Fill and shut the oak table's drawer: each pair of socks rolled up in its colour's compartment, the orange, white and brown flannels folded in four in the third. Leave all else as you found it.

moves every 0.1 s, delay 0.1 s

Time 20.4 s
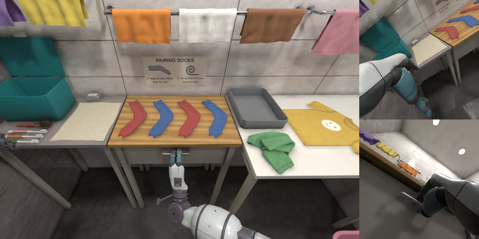C541 R495664373500504600500400504004t521543654i530566655m506567655e585645261 L354610321500600500501500400119t521514652i530370654m506370654e349605194 E500542

Rt501512496i500493497m500498498
Rt503523493i499487495m500495497
Rt504530489i499481492m501492496
R500499499t503528489
R500498497t503527489
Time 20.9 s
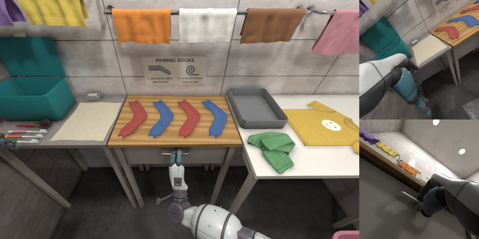C541 R495664373500504600500400504000t522549652i529564654m506564653e585645261 L354610321500600500501500400119t521514652i530370654m506370654e349605194 E500542

R500498492
R500498487
R500498482
R500498478
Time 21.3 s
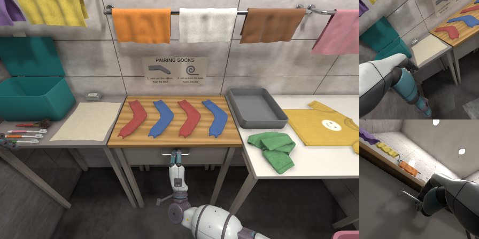C541 R495664370501504600500400504000t522549652i529563654m507563653e586646259 L354611321500600499501499400119t521514652i530370654m506370654e349605193 E500542

R500498477
R500498478
R500497479
R500497480i500483492m500497498
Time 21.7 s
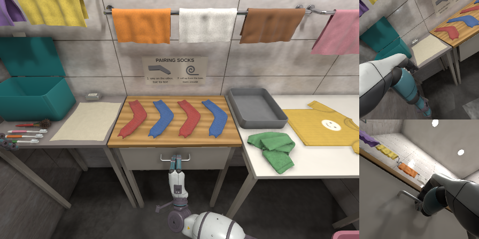C541 R495665363500504600500400504000t521550652i529562653m507561652e589647255 L354610321500600500501500400119t521514652i530370654m506370654e349605194 E500542

R500498480
R500498480
R500497480
R500497480
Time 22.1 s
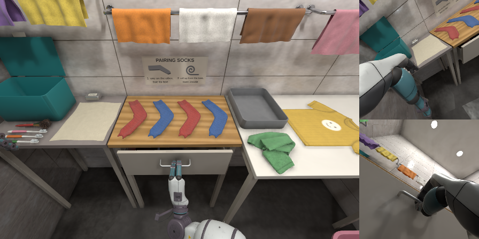C541 R495665355500504600500400504000t521550652i529562653m507561651e591647251 L354610321500600500501500400119t521514652i530370654m506370654e349605194 E500542

R500497480
R500497480
R499497480
R499497480
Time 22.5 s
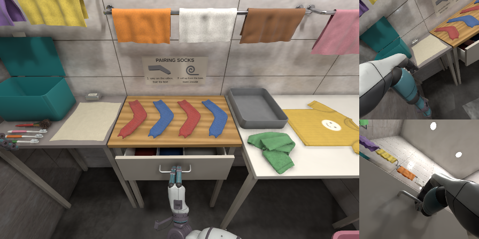C541 R495665348500504600500400504000t521550652i529562653m507561651e593648246 L354610321500600500501500400119t521514652i530370654m506370654e349605193 E500542

R499497480
R499497480t504526489
R500497480
R500497482
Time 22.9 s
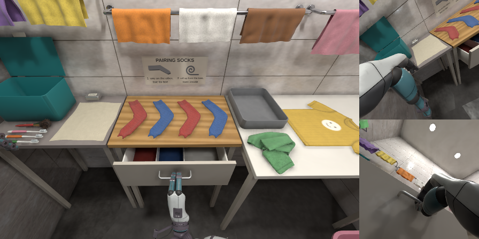C541 R495665340500504600500400504000t521550652i529562653m507561651e595649242 L354610321500600500501500400119t521514652i530370654m506370654e348605193 E500542

R499497485
R499497490i500484493
R499497494
hold
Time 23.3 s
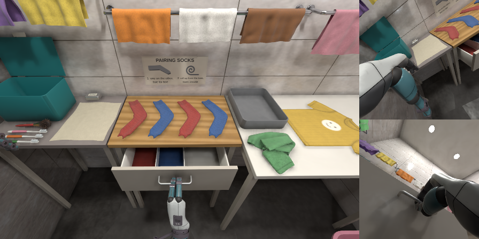C541 R495665336500504600500400504000t521550652i531562653m507561651e595649240 L354610321500600500501500400119t521514652i530370654m506370654e349605194 E500542

hold
hold
R499497496
R499497494
R499498492
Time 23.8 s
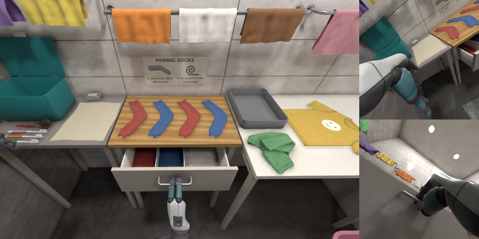C541 R495665334500504600500400504000t521550652i532561654m507561651e596649240 L354610321500600500501500400119t521514652i530370654m506370654e348605193 E500542

R499497492
R499497492
R499498493
R499498493
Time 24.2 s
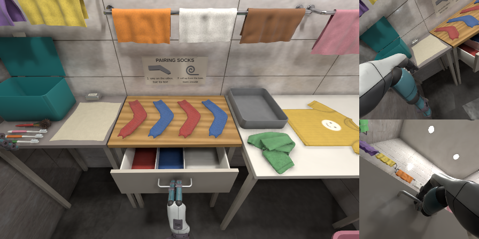C541 R495665332500504600500400504000t521550652i532561654m507561651e596649238 L354610321500600500501500400119t521514652i530370654m506370654e348605194 E500542

R499497492
R499497492
R499497492
R499497492
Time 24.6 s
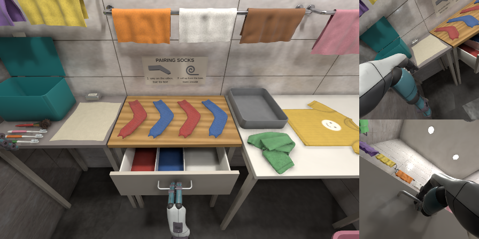C541 R495665330500504600500400504000t521550652i532561654m507561651e596649237 L354610321500600500501500400119t521514652i530370654m506370654e348605194 E500542

R499498492
R499497492
R499497492
R499497492
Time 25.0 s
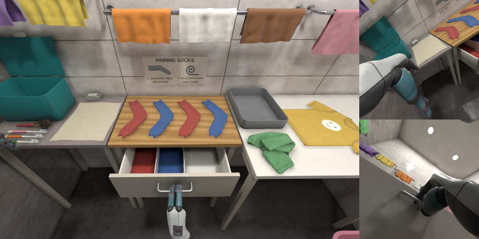C541 R495665327500504600500400504000t521550652i532561653m507561651e597649235 L354610321500600500501500400119t521514652i530370654m506370654e349605194 E500542

R499497492
R499498492
R499498492
R499497492
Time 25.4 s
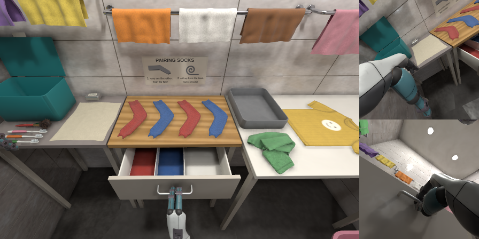C541 R495665325500504600500400504000t521550652i532561653m507561651e597649234 L354610321500600500501500400119t521514652i530370654m506370654e348605194 E500542

R499497492
R499498492
R499498492
R499497492
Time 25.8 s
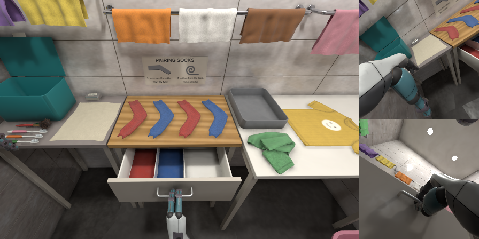C541 R495665322500504600500400504000t521550652i532561654m507561651e598649233 L354610321500600500501500400119t521514652i530370654m506370654e348605194 E500542

R499497492
R499497492
R499497492
R499497492
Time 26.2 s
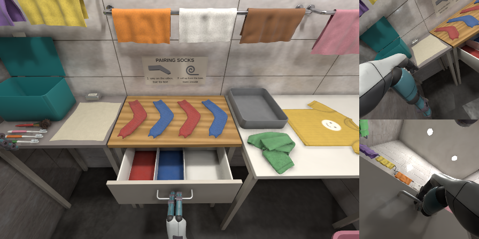C541 R495665320500504600500400504000t521550652i532561653m507561651e598649231 L354610321500600500501500400119t521514652i530370654m506370654e348605194 E500542

R499497492
R499497492
R499497492
R499497492
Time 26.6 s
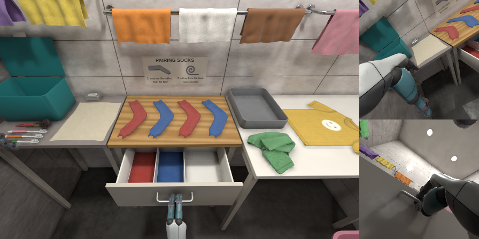C541 R495665317500504600500400504000t521550652i532561653m507561651e599649230 L354610321500600500501500400119t521514652i530370654m506370654e348605194 E500542

R499497492
R499497492
R498497492
R498497492
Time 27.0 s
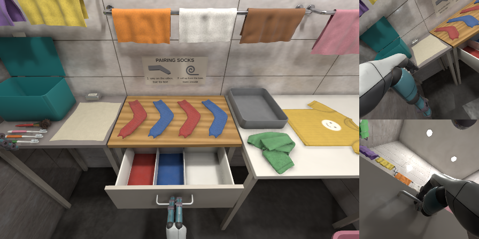C541 R495665315500504600500400504000t521550652i532561653m507561651e599649229 L354610321500600500501500400119t521514652i530370654m506370654e348605194 E500542

R499497492
R499497492
R498497492
R498497492
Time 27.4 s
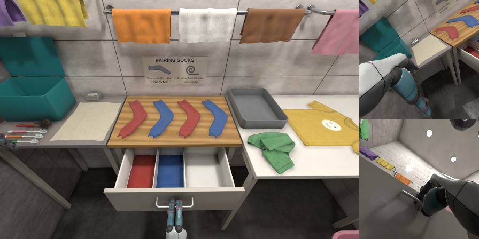C541 R495665312500504600500400504000t521550652i532561653m507561651e599649227 L354610321500600500501500400119t521514652i530370654m506370654e349605194 E500542

R499497492
R499497492
R499497492
R499497492
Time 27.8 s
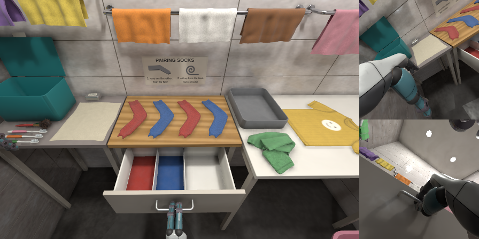C541 R495665310500504600500400504000t521550652i532561653m507561651e600649226 L354610321500600500501500400119t521514652i530370654m506370654e348605194 E500542

R499497492
R498497492
R498497492
R499497492
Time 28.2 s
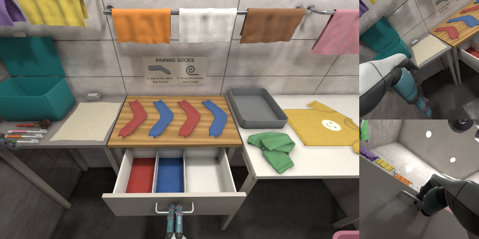C541 R495665307500504600500400504000t521550652i532561653m507561651e600649225 L354610321500600500501500400119t521514652i530370654m506370654e348605194 E500542

R499497492
R499497491
R498497489
R498497487m500497499
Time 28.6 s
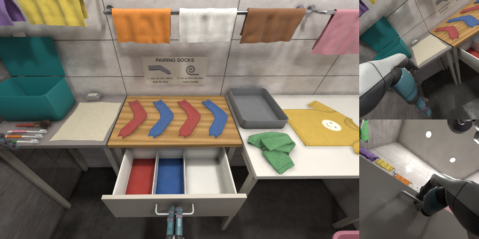C542 R495665306501504600500400504000t521549652i532561654m507561651e600649224 L354611321500600499501499400119t521514652i530370654m506370654e349605193 E500542

R500499499
hold
Ri497484493
hold
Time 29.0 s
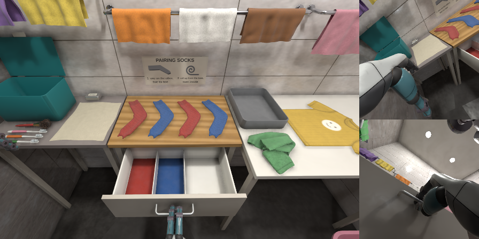C541 R495665307500504600500400504000t521550652i532561654m507560651e600649225 L354610321500600500501500400119t521514652i530370654m506370654e349605194 E500542

R500499496500500500500
R499499497t501515495i494491496m500499499
R499499498t499501499i497499499m500501500
R499499499t499500500i498501500
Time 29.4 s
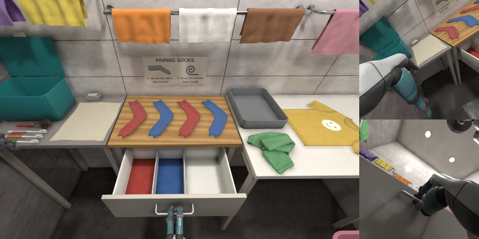C541 R495664307501503600500400503000t522549652i535561654m507560651e600649224 L354611321500600500501500400119t521514652i530370654m506370654e349605194 E500542

Rt500500499i500501500m500501501
Rt500500499i500502500m500502500
Rm500502500
Rt500497500i501505500m500506500
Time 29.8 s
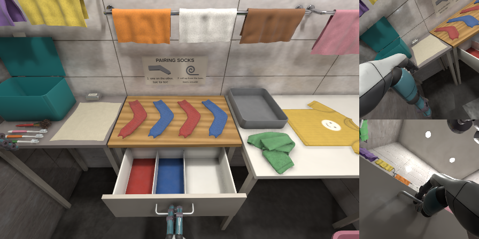C541 R495664307501503600500400503000t521547652i535562654m507561651e600649225 L354610321500600500501500400119t521514652i530370654m506370654e349605194 E500542

Rt500491501i500512501m500512502
Rt500485501i499515501m500515503
Ri497514501m499514503
Rt500494500
